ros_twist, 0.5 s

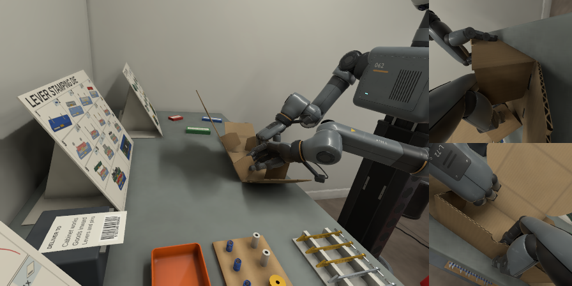R 557 -55 25, -7 11 -99, 99 -14 -9, 0, tips 16 33 123, 23 47 123, 6 47 122, -12 46 120. L 677 43 43, 80 -18 -57, 22 97 0, 0, tips 11 -39 122, 24 -53 124, 6 -52 125, -13 -53 122. Base. Camera 1037 574 369, -35 -86 -38, -94 33 11

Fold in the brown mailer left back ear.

right_twist: {linear: {x: 0.000, y: 0.000, z: 0.000}, angular: {x: 0.00, y: 0.00, z: 0.00}}
right_gripper: {position: 0.000}
right_thumb: {thumb_x: 0.000, thumb_y: 0.000, thumb_z: 0.000}
right_index: {index_x: 0.000, index_y: 0.000, index_z: 0.000}
right_middle: {middle_x: 0.000, middle_y: 0.000, middle_z: 0.000}
right_ring: {ring_x: 0.000, ring_y: 0.000, ring_z: 0.000}
left_twist: {linear: {x: 0.001, y: -0.002, z: -0.003}, angular: {x: 0.01, y: 0.03, z: -0.01}}
left_gripper: {position: 0.000}
left_thumb: {thumb_x: 0.000, thumb_y: 0.000, thumb_z: 0.000}
left_index: {index_x: 0.000, index_y: 0.000, index_z: 0.000}
left_middle: {middle_x: 0.000, middle_y: 0.000, middle_z: 0.000}
left_ring: {ring_x: 0.000, ring_y: 0.000, ring_z: 0.000}
cmd_vel: {linear: {x: 0.000, y: 0.000}, angular: {z: 0.000}}
